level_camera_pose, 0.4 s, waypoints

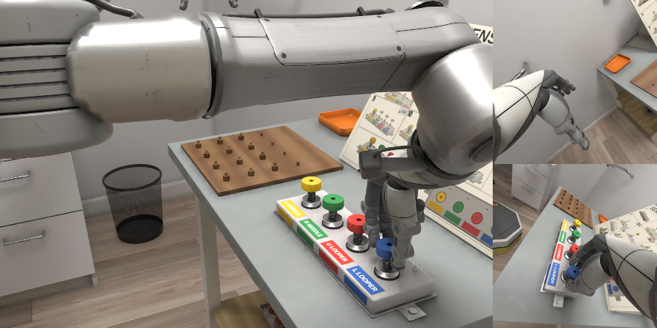R 157 337 495, 1 100 0, -12 0 99, 30, tips 15 27 134, 26 74 136, 7 74 135, -11 43 71. L -96 135 1250, 0 100 0, -97 0 -24, 104, tips 9 10 133, 25 -112 135, 6 -113 135, -11 -113 131. Base. Camera 1222, -2 41 91, 100 4 0
R539584374501600500488500599030t500500500i500500500m500500500r500500500 L476534563500600500403500476104t500500500i500500500m500500500r500500500 B500500500

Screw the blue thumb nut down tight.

R539584374500600500417500555031i500501500r500501499
